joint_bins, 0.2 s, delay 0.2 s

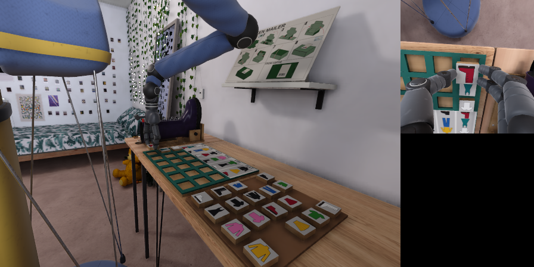R joints 76 5 -118 117 -70 -25 120, 419 98 807, 1 0 -100, 18 98 0, 44, tips 0 -34 176, 15 33 178, -15 33 178. Torso joints 851. Camera -16 -719 1083, 66 71 -23, 74 -68 4

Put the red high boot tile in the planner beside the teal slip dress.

127 128 128 127 128 128 127 49 128 128 128 128 128 128 128 128 128 128
